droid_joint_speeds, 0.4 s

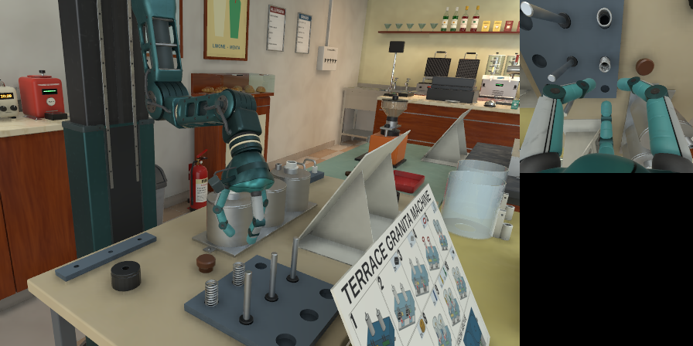R joints 12 5 96 -12 -63 -161, 464 -102 921, 0 0 -100, -87 49 1, 39, tips 0 -28 153, 24 14 153, -24 14 153. Torso joints 839. Base. Camera 859 -640 1246, -54 79 -29, 82 58 5

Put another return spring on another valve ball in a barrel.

[0.10, 0.06, -0.41, -0.04, 0.34, 0.09, 0.73, 0.000, 0.000, 0.000, 0.000, 0.000, 0.000, 0.000, 0.000, 0.000, 0.000, 0.000, 0.000, 0.000]
